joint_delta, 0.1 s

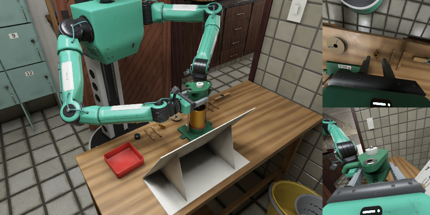R joints 45 29 -52 85 -47 38 -79, 673 -3 212, 21 98 0, 98 -21 -1, 76. L joints 93 31 -118 98 -92 63 -125, 576 140 61, 1 0 -100, 22 98 0, 36. Torso joints 630. Base. Camera 1154 -720 768, -57 57 -59, 72 69 -3

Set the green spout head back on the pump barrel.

R493498504498503502493484 L500500500501499500501500 B500500500
